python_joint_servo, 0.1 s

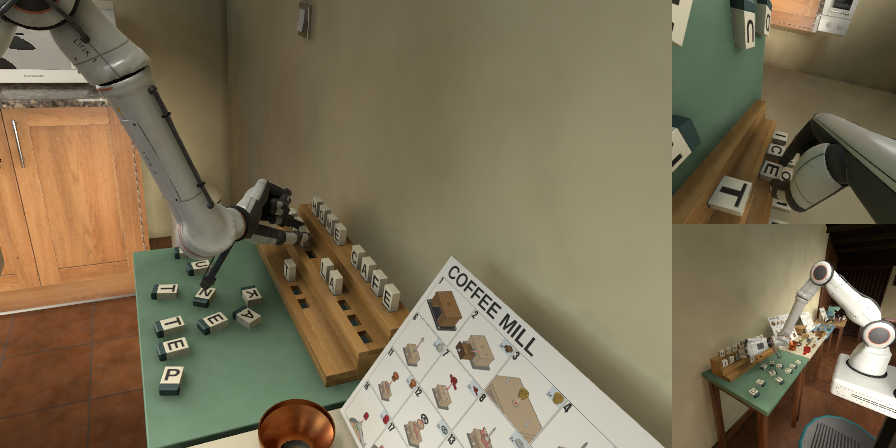R joints -1 43 115 -30 -71 -33, 737 170 103, 91 10 -40, -6 99 12, 12, tips 22 43 177, 21 91 178, 10 62 95, -14 59 84, -30 58 77. Torso joints 518. Base. Camera 424 -747 620, 36 81 -46, 93 -36 8
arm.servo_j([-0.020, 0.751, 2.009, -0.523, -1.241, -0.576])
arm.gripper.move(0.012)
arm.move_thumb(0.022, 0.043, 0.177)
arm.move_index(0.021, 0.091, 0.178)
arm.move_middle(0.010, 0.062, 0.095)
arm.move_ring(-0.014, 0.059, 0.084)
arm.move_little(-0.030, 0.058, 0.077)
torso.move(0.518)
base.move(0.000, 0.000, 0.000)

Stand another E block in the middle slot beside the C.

arm.servo_j([-0.019, 0.754, 2.006, -0.524, -1.242, -0.576])
arm.gripper.move(0.013)
arm.move_thumb(0.022, 0.042, 0.177)
arm.move_index(0.021, 0.092, 0.178)
